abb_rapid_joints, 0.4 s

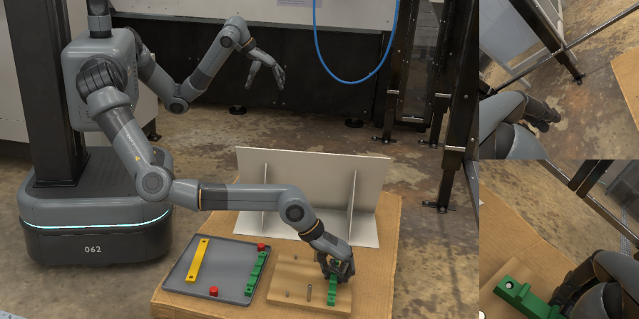R joints 24 31 -1 64 21 -52 15, 660 -486 182, 3 0 -100, 95 -30 3, 13, tips 16 31 124, 25 61 125, 6 61 125, -13 42 56. L joints 28 22 -7 124 18 -111 25, 553 222 457, 0 0 -100, -100 0 0, 96, tips 17 13 122, 29 -106 123, 6 -107 125, -18 -107 121. Torso joints 56. Base. Camera 346 -1506 1000, 6 90 -43, 100 -7 1
T_ROB_R: MoveAbsJ [23.6,31.3,-0.8,64.4,21.4,-52.4,14.9], vmax, fine, tool0;
T_ROB_R: g_MoveTo 13.4;
T_ROB_R: Set_thumb [16.1,31.2,123.6];
T_ROB_R: Set_index [24.7,60.9,125.3];
T_ROB_R: Set_middle [5.6,61.2,124.9];
T_ROB_R: Set_ring [-13.5,42.1,56.3];
T_ROB_L: MoveAbsJ [28.4,21.9,-6.7,123.8,18.2,-110.6,24.9], vmax, fine, tool0;
T_ROB_L: g_MoveTo 96.0;
T_ROB_L: Set_thumb [16.9,12.7,122.0];
T_ROB_L: Set_index [29.1,-106.0,123.5];
T_ROB_L: Set_middle [5.6,-106.9,124.6];
T_ROB_L: Set_ring [-18.0,-107.0,121.0];
Set_torso [56.4];
Set_base [0.0,0.0,0.0];

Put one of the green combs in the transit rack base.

T_ROB_R: MoveAbsJ [23.5,31.2,-0.8,64.3,21.3,-52.2,14.9], vmax, fine, tool0;
T_ROB_R: g_MoveTo 23.8;
T_ROB_R: Set_thumb [16.0,24.2,123.5];
T_ROB_R: Set_index [25.4,67.4,124.9];
T_ROB_R: Set_middle [5.6,67.6,124.5];
T_ROB_R: Set_ring [-13.4,41.6,58.2];
T_ROB_L: MoveAbsJ [28.4,21.9,-6.7,123.8,18.2,-110.7,24.9], vmax, fine, tool0;
Set_base [0.2,0.0,0.0];
